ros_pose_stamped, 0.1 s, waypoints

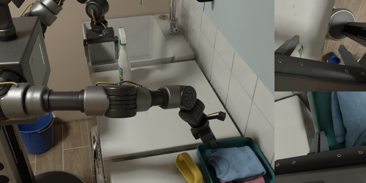R 788 -221 34, 47 5 -88, 11 -99 0, 2. L 375 99 254, 1 -13 -99, -99 -12 1, 110. Base. Camera 463 -1122 995, 3 79 -61, 100 -6 -3
right_pose: {position: {x: 0.7877, y: -0.2207, z: 0.0344}, orientation: {x: -0.969, y: -0.054, z: -0.242, w: 0.013}}
right_gripper: {position: 0.0025}
left_pose: {position: {x: 0.3752, y: 0.0988, z: 0.2545}, orientation: {x: 0.746, y: -0.662, z: 0.049, w: 0.047}}
left_gripper: {position: 0.1100}
base: {forward: 0.0000, left: 0.0000, turn_left: 0.000}

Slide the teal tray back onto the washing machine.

right_pose: {position: {x: 0.7885, y: -0.2203, z: 0.0338}, orientation: {x: -0.967, y: -0.059, z: -0.246, w: 0.014}}
right_gripper: {position: 0.0105}
left_pose: {position: {x: 0.3759, y: 0.0988, z: 0.2544}, orientation: {x: 0.746, y: -0.662, z: 0.049, w: 0.047}}
left_gripper: {position: 0.1097}
base: {forward: 0.0001, left: 0.0000, turn_left: 0.000}
